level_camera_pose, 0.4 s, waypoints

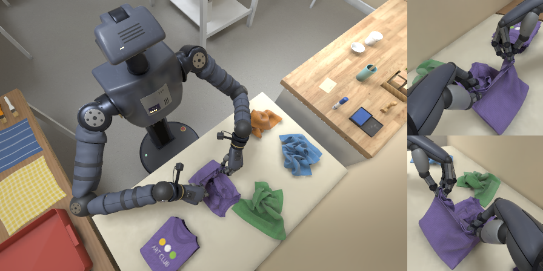R -2 895 127, 15 91 38, 92 1 -39, 0, tips 8 49 123, 21 50 126, 4 66 125, -12 50 120, -27 54 109. L 103 896 212, -40 91 -7, -19 -1 98, 0, tips 16 -46 123, 23 -61 126, 5 -60 125, -12 -50 120, -27 -56 109. Base. Camera 1839, 2 92 38, 100 -2 0
R499724282515591538592501461000t500500500i500500500m500500500r500500500l500500500 L526724303460591493481499598000t500500500i500500500m500500500r500500500l500500500 B500500500

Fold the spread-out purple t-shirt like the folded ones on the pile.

R505725275509590542592509461000t512532482i497479489m501491496 L532725296457590499481491598000t504469482i497521491m500510496r500499500
